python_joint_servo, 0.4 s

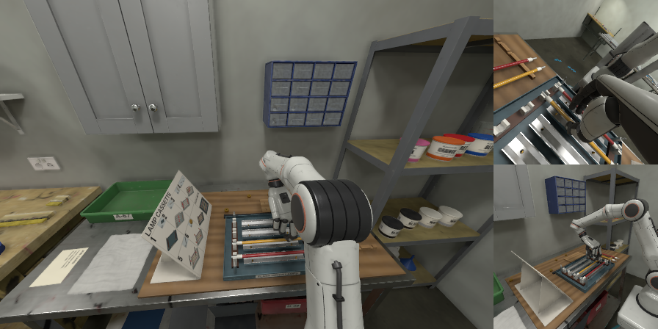R joints 0 22 89 -57 131 118, 505 -56 114, 1 0 -100, -97 -25 -1, 30, tips 21 41 177, 34 92 178, 9 92 178, -14 57 93, -31 56 83. Torso joints 435. Base. Head -5 28. Camera 33 149 680, 88 -7 -46, -8 -100 0
arm.servo_j([0.006, 0.380, 1.560, -0.989, 2.288, 2.062])
arm.gripper.move(0.030)
arm.move_thumb(0.021, 0.041, 0.177)
arm.move_index(0.034, 0.092, 0.178)
arm.move_middle(0.009, 0.092, 0.178)
arm.move_ring(-0.014, 0.057, 0.093)
arm.move_little(-0.031, 0.056, 0.083)
torso.move(0.435)
base.move(0.000, 0.000, 0.000)
head.move(-0.082, 0.482)

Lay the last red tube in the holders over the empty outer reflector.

arm.servo_j([0.052, 0.363, 1.586, -1.098, 2.153, 1.840])
arm.move_thumb(0.022, 0.041, 0.177)
arm.move_little(-0.030, 0.055, 0.084)
